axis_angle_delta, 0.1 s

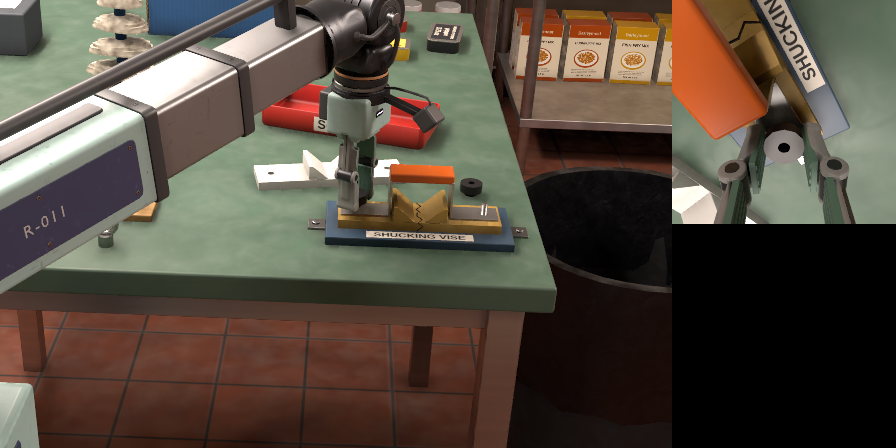R 573 -414 50, 0 0 -100, -89 45 0, 27. Base. Camera -663 -397 653, 89 0 -46, 2 -100 4

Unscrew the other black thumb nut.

position: 0.1 0.1 0.3; rotation: 0.00 0.00 1.00 39.5; gripper: 0.0
base: 0.0 0.0 0.0
